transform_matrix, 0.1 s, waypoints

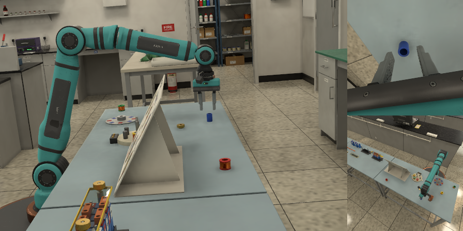R 764 -94 64, 0 0 -100, -96 28 0, 44. Base. Camera 421 -1960 488, 10 97 -23, 99 -12 -8
matrix: -0.283 -0.959 -0.005 0.764 -0.959 0.283 -0.002 -0.094 0.003 0.004 -1.000 0.064; gripper: 0.044
base: 0.000 0.000 0.000

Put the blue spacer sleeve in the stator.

matrix: -0.281 -0.960 0.002 0.768 -0.960 0.281 0.004 -0.088 -0.004 -0.001 -1.000 0.059
